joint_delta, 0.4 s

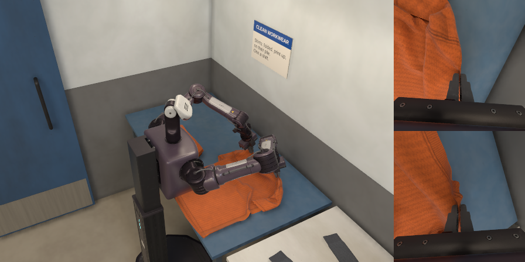R joints 113 27 -124 89 -57 3 84, 611 -148 903, 34 0 -94, 88 -37 31, 4. L joints 113 19 -123 88 -58 4 80, 606 96 906, 34 0 -94, 93 19 33, 2. Torso joints 673. Base. Camera -442 -1198 2237, 37 72 -58, 88 -47 -1

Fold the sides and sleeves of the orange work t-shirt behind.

R454500501453570404434496 L454474484428568412520503 T499 B500500500
